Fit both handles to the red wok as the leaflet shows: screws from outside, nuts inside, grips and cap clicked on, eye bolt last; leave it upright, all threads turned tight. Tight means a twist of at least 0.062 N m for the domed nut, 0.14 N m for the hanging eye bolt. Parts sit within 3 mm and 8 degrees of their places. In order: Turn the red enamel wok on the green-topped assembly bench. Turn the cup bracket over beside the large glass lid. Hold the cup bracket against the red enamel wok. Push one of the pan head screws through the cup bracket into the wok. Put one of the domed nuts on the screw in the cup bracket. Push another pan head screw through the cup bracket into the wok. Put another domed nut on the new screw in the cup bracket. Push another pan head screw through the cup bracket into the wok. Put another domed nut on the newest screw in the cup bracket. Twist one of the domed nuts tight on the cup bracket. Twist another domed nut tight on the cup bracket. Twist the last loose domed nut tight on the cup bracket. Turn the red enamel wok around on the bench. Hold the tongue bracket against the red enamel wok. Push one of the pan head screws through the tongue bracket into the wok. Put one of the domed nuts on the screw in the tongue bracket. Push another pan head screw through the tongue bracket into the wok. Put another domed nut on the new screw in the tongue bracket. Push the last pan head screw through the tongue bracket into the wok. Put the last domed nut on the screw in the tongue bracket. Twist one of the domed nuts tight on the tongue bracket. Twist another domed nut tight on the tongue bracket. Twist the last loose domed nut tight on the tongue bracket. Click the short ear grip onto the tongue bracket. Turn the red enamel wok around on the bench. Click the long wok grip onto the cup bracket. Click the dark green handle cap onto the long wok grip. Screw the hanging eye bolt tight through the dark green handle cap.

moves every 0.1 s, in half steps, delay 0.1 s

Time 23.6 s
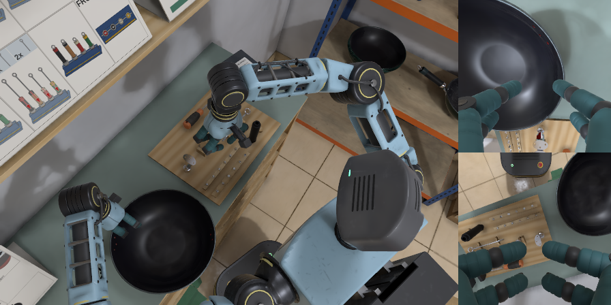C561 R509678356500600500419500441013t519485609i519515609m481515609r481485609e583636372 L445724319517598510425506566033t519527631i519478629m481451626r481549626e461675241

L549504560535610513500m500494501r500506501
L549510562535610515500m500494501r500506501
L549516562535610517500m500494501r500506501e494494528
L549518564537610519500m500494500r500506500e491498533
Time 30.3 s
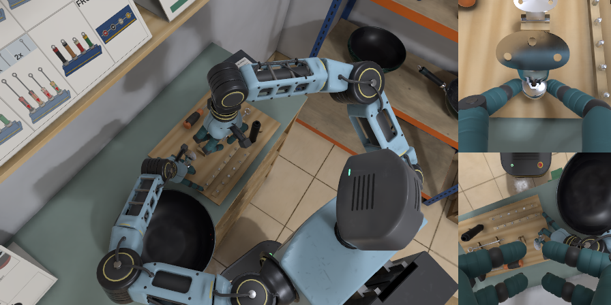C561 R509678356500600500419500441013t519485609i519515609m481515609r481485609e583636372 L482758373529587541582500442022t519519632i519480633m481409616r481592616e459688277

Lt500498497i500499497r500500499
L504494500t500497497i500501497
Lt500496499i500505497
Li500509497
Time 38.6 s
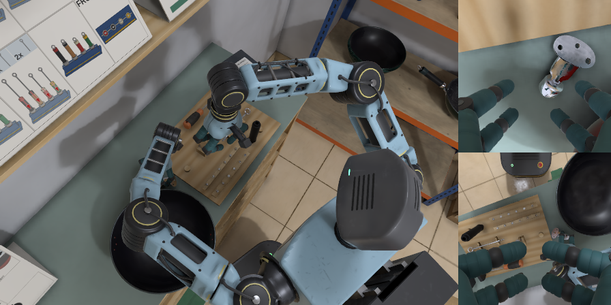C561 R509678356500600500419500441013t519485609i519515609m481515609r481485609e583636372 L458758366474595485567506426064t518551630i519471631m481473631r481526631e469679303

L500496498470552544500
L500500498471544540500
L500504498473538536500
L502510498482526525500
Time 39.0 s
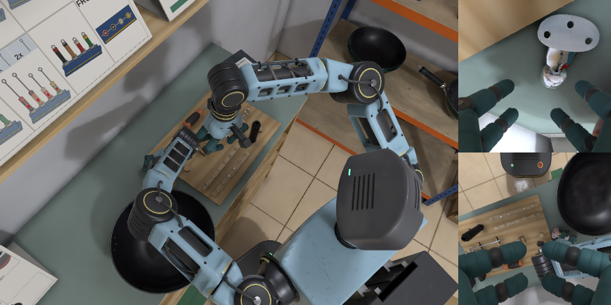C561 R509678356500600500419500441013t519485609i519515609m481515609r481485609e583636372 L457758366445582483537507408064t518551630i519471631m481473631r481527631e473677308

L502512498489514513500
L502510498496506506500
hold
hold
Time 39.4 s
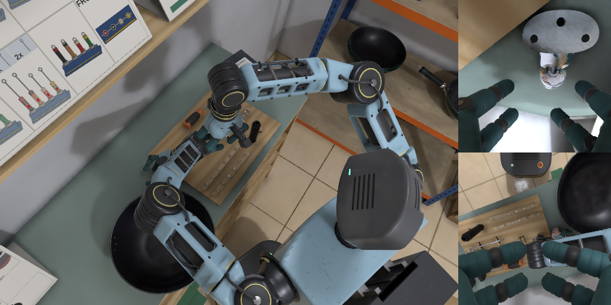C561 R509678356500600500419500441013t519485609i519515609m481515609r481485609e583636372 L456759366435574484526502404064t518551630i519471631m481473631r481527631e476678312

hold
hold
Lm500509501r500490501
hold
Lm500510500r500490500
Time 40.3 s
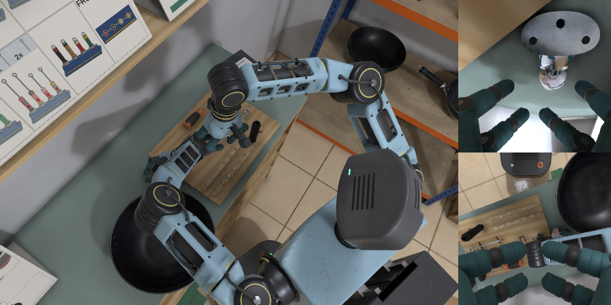C561 R509678356500600500419500441013t519485609i519515609m481515609r481485609e583636372 L456760366434574484526502403064t518551630i519471631m481487631r481512631e476678312

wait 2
L506500495
L511500491498500500500
L515500485
L520500482496500500500
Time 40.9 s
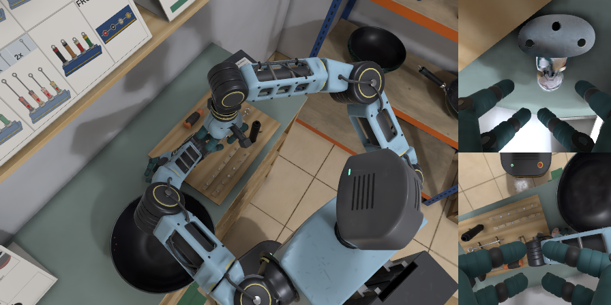C561 R509678356500600500419500441013t519485609i519515609m481515609r481485609e583636372 L457760365435574484526502403064t518551630i519471631m481489631r481511631e476678312

L518502481
L513504483
L505508488498498498500
L499510492
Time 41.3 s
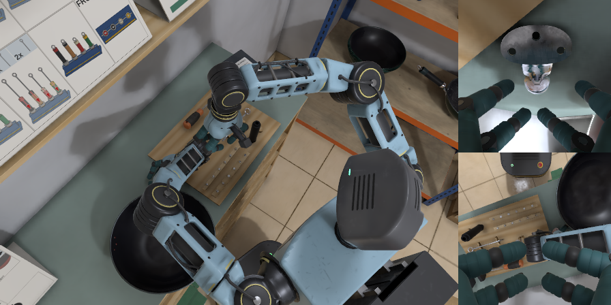C561 R509678356500600500419500441013t519485609i519515609m481515609r481485609e583636372 L459760363435574483526500403064t518551630i519471631m481489631r481511631e475678311

L496510496
L496506496
hold
L500500498
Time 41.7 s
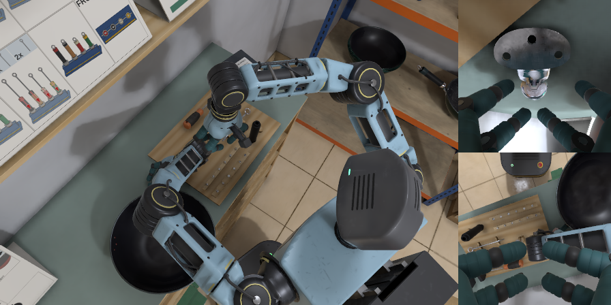C561 R509678356500600500419500441013t519485609i519515609m481515609r481485609e583636372 L459762362436574482527499404064t518551630i519471631m481489631r481511631e475679311

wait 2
Lt500488501i500503500
Lt500476501
Li500502500
hold
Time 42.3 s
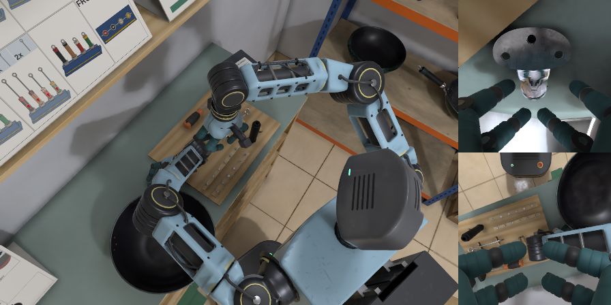C561 R509678356500600500419500441013t519485609i519515609m481515609r481485609e583636372 L459762362436574482527499404051t518540631i519472631m481489631r481511631e475679311

hold
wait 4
L500500498
L498500498
hold
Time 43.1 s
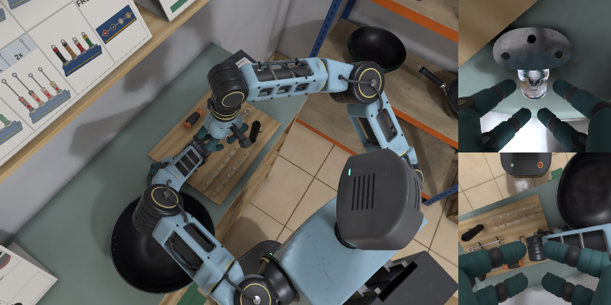C561 R509678356500600500419500441013t519485609i519515609m481515609r481485609e583636372 L459762362436574482527499404038t518527631i519473631m481489631r481511631e475679311

hold
hold
Lt500492500i500508500
Lt500491500i500509500
Lt500493500
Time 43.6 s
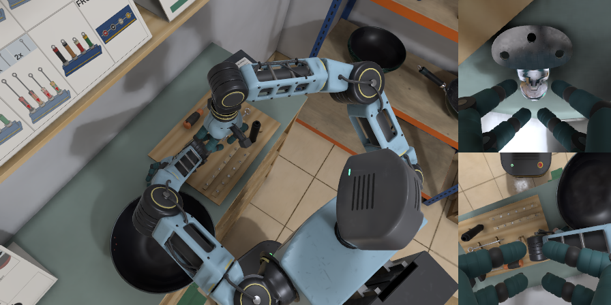C561 R509678356500600500419500441013t519485609i519515609m481515609r481485609e583636372 L458763361436574482527499404031t518523631i519476631m481489631r481511631e475679311

hold
Lt500497499i500505500
Lt501496499i500507500
Lt501494499i500510499
Lt501493499i500511498
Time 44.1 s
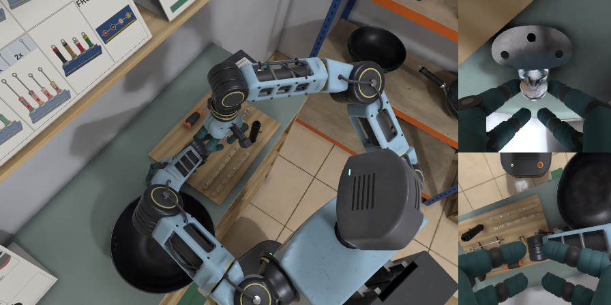C561 R509678356500600500419500441013t519485609i519515609m481515609r481485609e583636372 L458763362436574482527499404024t519519631i519480632m481489631r481511631e475679311

Li500512496
Lt499492497
hold
hold
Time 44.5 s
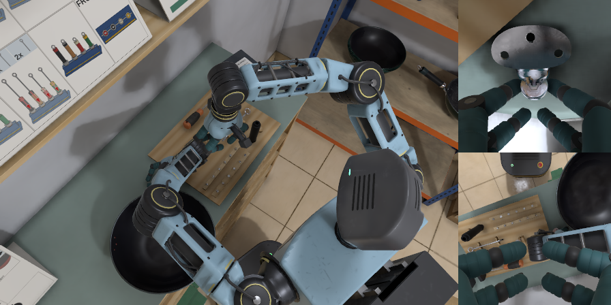C561 R509678356500600500419500441013t519485609i519515609m481515609r481485609e583636372 L458763362436574482526499404022t519519632i519481632m481489631r481511631e475679311

hold
hold
L502494500
L500490502
L500486504
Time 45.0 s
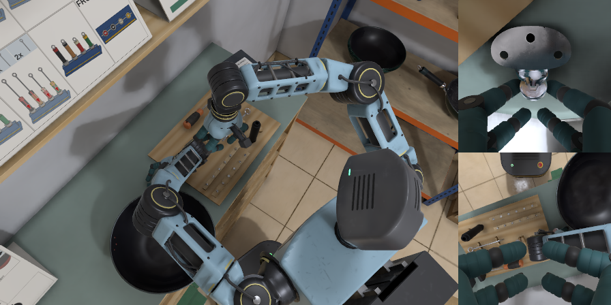C561 R509678356500600500419500441013t519485609i519515609m481515609r481485609e583636372 L458763361436574482527499404022t518518631i519480632m481489631r481511631e475679311

L500484506
L499482508
L499478510
L497476512
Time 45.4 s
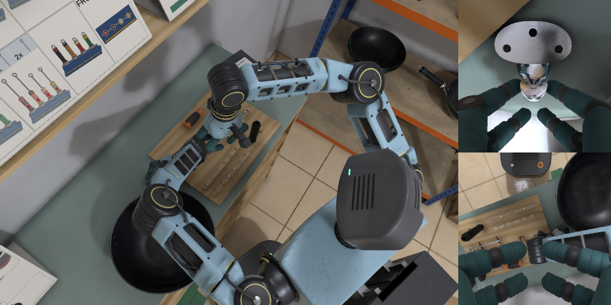C561 R509678356500600500419500441013t519485609i519515609m481515609r481485609e583636372 L458761362436574482526499404022t518518631i519480632m481489631r481511631e475678311

L497478512
L497482510
hold
hold
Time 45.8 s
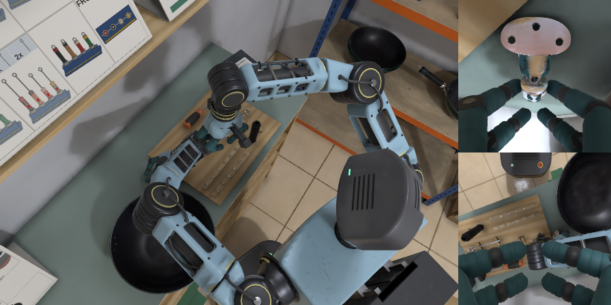C561 R509678356500600500419500441013t519485609i519515609m481515609r481485609e583636372 L457758364435574482526499404022t518519631i519480632m481489631r481511631e475677311

L502496500
hold
hold
L504502496t501499500i500503498
L504506494t502499500i500504497
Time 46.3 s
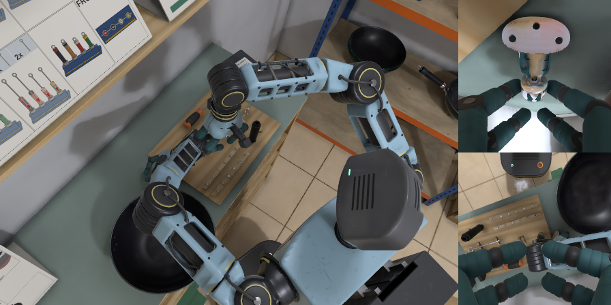C561 R509678356500600500419500441013t519485609i519515609m481515609r481485609e583636372 L457757365435574482526499404022t518519631i519480632m481489631r481511631e475677311

L507512491i500506496
L507516489t501497499i500508496
L509520487t500495499i500509496
L507520487t499493498i500509497
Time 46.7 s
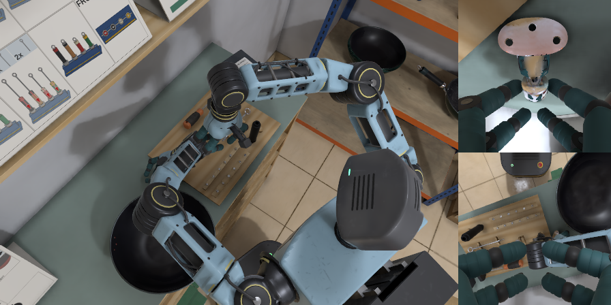C561 R509678356500600500419500441013t519485609i519515609m481515609r481485609e583636372 L457758364435574482526499404023t520520632i519481630m481489631r481511631e475677311

L507518489
L505514490
L505510492t499497499i500501502
L504506494t499496499i500501503
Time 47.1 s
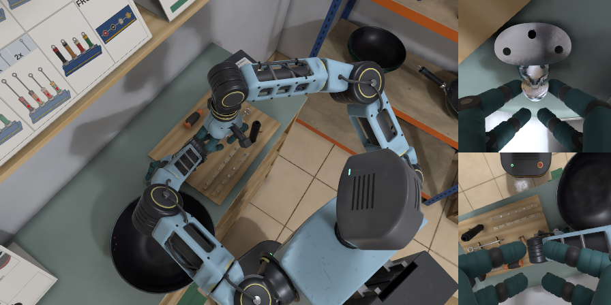C561 R509678356500600500419500441013t519485609i519515609m481515609r481485609e583636372 L458762362435574482526499404022t519520632i519481630m481489631r481511631e475679311

Lt499494498i500503503
L502500498t500493498i500506501
Li500509499
Li500512495
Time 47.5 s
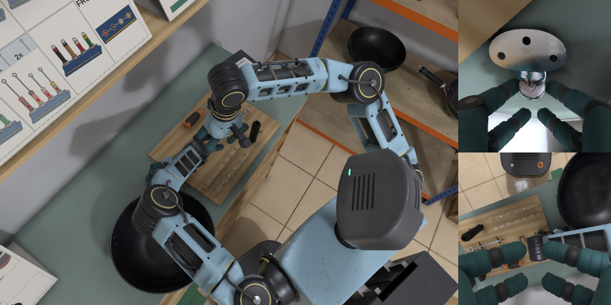C561 R509678356500600500419500441013t519485609i519515609m481515609r481485609e583636372 L458762361435574482527499404023t518518631i519478634m481489631r481511631e475679310

hold
hold
Lt501489500i500513497
Li500518496
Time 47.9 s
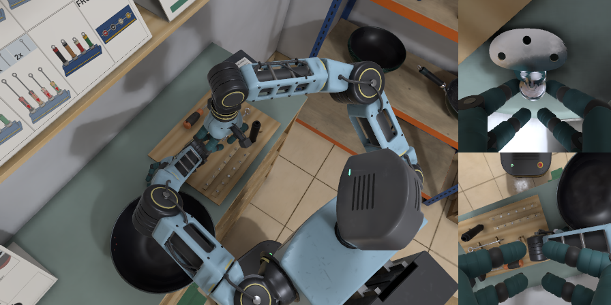C561 R509678356500600500419500441013t519485609i519515609m481515609r481485609e583636372 L458763361436574482527499404022t518518631i519479633m481489631r481511631e475679310

hold
hold
Lt500489497
hold
hold
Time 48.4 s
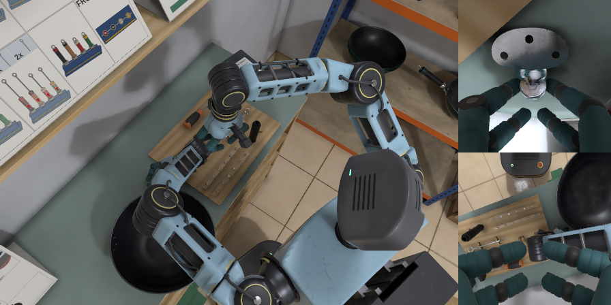C561 R509678356500600500419500441013t519485609i519515609m481515609r481485609e583636372 L458762361436574482527499404022t519518634i519480634m481489631r481511631e475679310

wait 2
L500500500
L500496502
L498492506
L497486508
L497480512
L497476512
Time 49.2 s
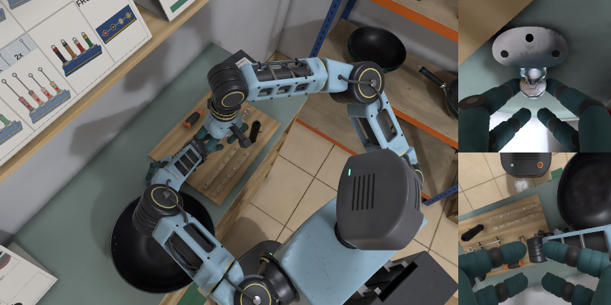C561 R509678356500600500419500441013t519485609i519515609m481515609r481485609e583636372 L458762362436574482527499404022t519517634i519480634m481489631r481511631e475679311

L497478512
L499482510
L499488508
hold
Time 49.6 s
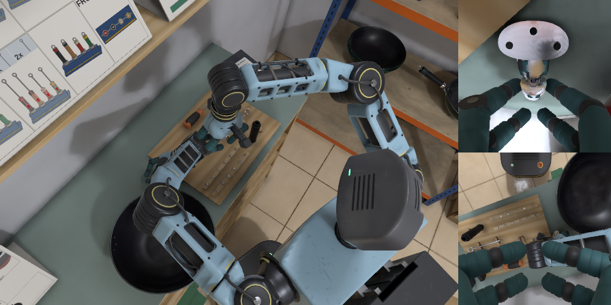C561 R509677356500600500419500441013t519485609i519515609m481515609r481485609e583636372 L457758364435574482526499404022t519518634i519480634m481489631r481511631e475677311

hold
hold
hold
L504502500
L506506500
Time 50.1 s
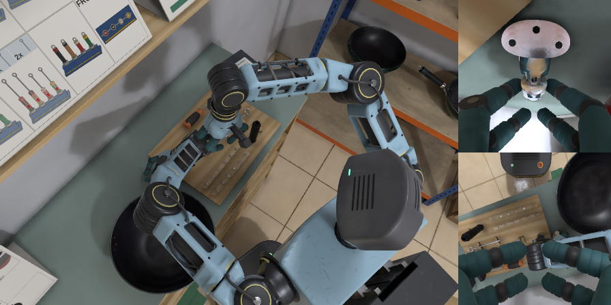C561 R509678356500600500419500441013t519485609i519515609m481515609r481485609e583636372 L457758365435574482526499404022t518518634i519480634m481489631r481511631e475677311

L506514500
L508518501
L510520503
L512518503
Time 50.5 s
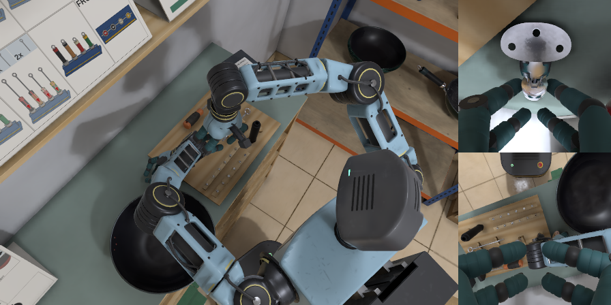C561 R509678355500600500419500441013t519485609i519515609m481515609r481485609e583636372 L457759365435574482527499404022t518518634i519481634m481489631r481511631e476678312

L512514503
L510510503
hold
hold
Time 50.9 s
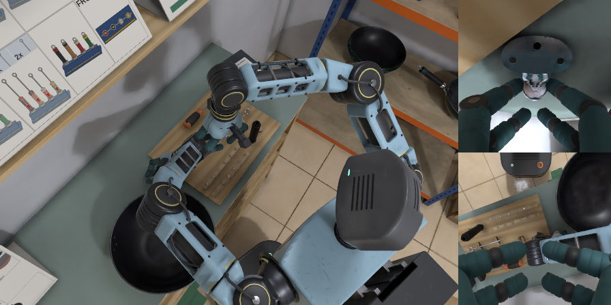C561 R509678356500600500419500441013t519485609i519515609m481515609r481485609e583636372 L457762365435574482527499404021t518519634i519481634m481489631r481511631e477680313

hold
hold
hold
Lt500514499i500491497
Lt500521497
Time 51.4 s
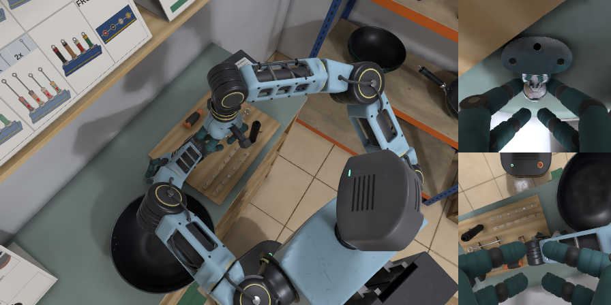C561 R509678355500600500419500441013t519485609i519515609m481515609r481485609e583636372 L457762365435574482527499404021t518519634i519481634m481489631r481511631e477680313

Lt500522496i500491497
Lt500506498i500498498
Lt500490500i500503500
Lt500484500i500505500
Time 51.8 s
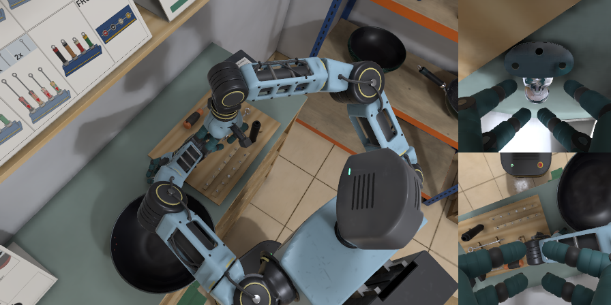C561 R509678356500600500419500441013t519485609i519515609m481515609r481485609e583636372 L458763366435574482526499404049t518539631i519474631m481489631r481511631e477680313

Lt500487500i500504501
hold
Lt500496499
hold
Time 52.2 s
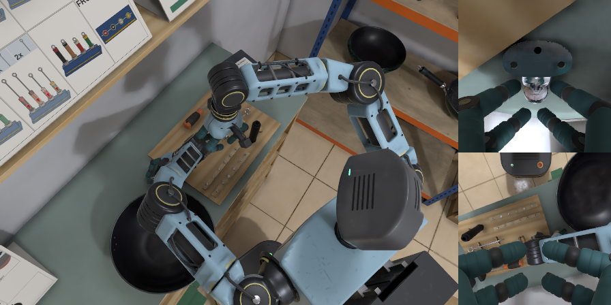C561 R509678356500600500419500441013t519485609i519515609m481515609r481485609e583636372 L458763365436574482527499404029t518523632i519478631m481489631r481511631e477680313

Lt500499500
hold
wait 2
L500498498502502498500
L500498498502502494500
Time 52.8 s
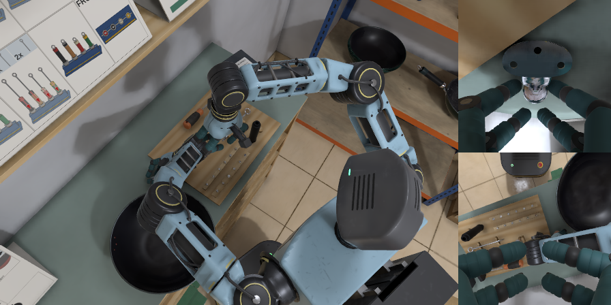C561 R509678356500600500419500441013t519485609i519515609m481515609r481485609e583636372 L458763365436574482527499404027t518521631i519478631m481489631r481511631e477680313

L500496496505502490500
L500496496505502488500
L500496496505504488500
L500498498503504490500
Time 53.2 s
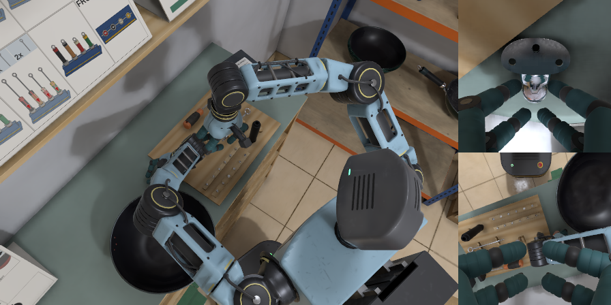C561 R509678356500600500419500441013t519485609i519515609m481515609r481485609e583636372 L458763365439578484525500403027t518521631i519478631m481489631r481511631e475679311

L502498498503502492500
hold
hold
hold
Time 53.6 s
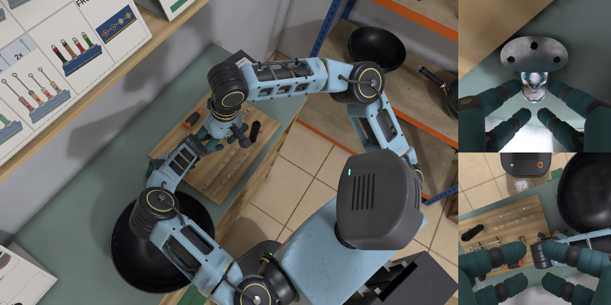C561 R509678356500600500419500441013t519485609i519515609m481515609r481485609e583636372 L458763365442580486524501403027t518521631i519478631m481489631r481511631e473679309

Lt500494500i500506500
hold
hold
Lt500495499i500507499
Lt501494498i500509498
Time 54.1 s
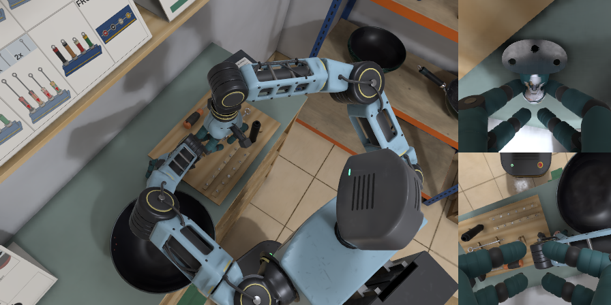C561 R509678356500600500419500441013t519485609i519515609m481515609r481485609e583636372 L458762365442580486524501403019t518517632i519482632m481489631r481511631e473679309

Lt501493498i500511497
Lt501492497i500512496
Lt500492497i500513495
Lt500491496i500515494
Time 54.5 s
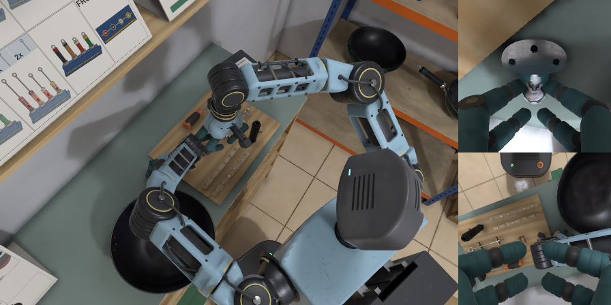C561 R509678356500600500419500441013t519485609i519515609m481515609r481485609e583636372 L458762365442580486524501403017t519516631i519483632m481489631r481511631e473678309

hold
hold
L500496498
L500494498
L498488498
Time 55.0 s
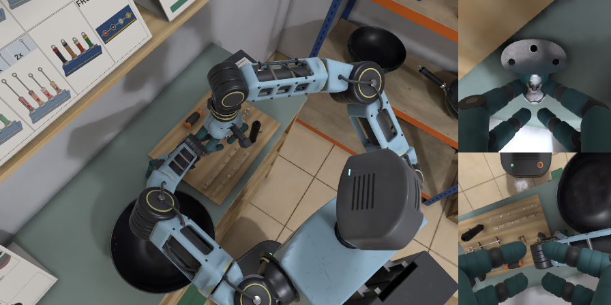C561 R509678356500600500419500441013t519485609i519515609m481515609r481485609e583636372 L458763365442580486524501403015t519515631i519484632m481489631r481511631e473678309

L498482500
L496476500t499500501i500501499
L496474502i500502499
L498476502t498500501i500504498
